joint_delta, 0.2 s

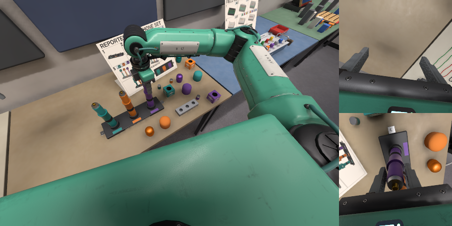R joints 87 24 -82 109 -91 97 160, 502 -29 167, 0 -1 -100, -97 -26 0, 39. L joints 99 80 -75 113 -78 112 -107, 448 460 298, -1 0 -100, -60 80 1, 110. Torso joints 593. Base. Camera 119 -18 567, 48 -15 -86, -30 -95 0

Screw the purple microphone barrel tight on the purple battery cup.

R499501501498504500337500 L500500500500500499500500 B500500500
